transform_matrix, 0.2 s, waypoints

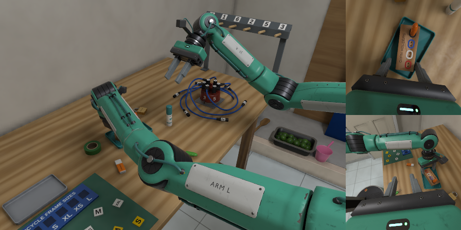R 697 20 283, -2 77 -64, 100 2 -1, 36. L 854 150 44, 15 -26 -95, -97 -24 -8, 67. Camera 181 558 648, 57 -59 -57, -72 -70 0
right matrix: -0.005 1.000 -0.022 0.697 0.643 0.020 0.765 0.020 0.766 -0.011 -0.643 0.283; gripper: 0.036
left matrix: 0.208 -0.967 0.146 0.854 -0.934 -0.241 -0.265 0.150 0.291 -0.081 -0.953 0.044; gripper: 0.067

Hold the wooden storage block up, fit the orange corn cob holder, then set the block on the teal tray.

right matrix: -0.005 1.000 -0.022 0.697 0.644 0.020 0.765 0.021 0.765 -0.010 -0.644 0.283
left matrix: 0.207 -0.968 0.145 0.851 -0.934 -0.239 -0.265 0.155 0.291 -0.081 -0.953 0.078
